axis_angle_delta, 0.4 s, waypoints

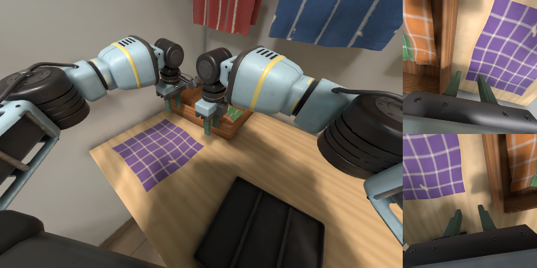R 583 60 109, 1 -1 -100, 89 -45 1, 38. L 680 235 105, 6 9 -99, -90 44 -1, 38. Base. Head 12 45. Camera 215 17 447, 69 15 -71, 21 -98 0

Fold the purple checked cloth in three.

right position: -0.8 4.5 -5.6; rotation: 0.27 0.25 -0.93 3.8
left position: 1.0 5.4 -5.6; rotation: 0.85 -0.04 -0.53 4.6
base: 0.0 0.0 0.0
head: -0.1 0.1
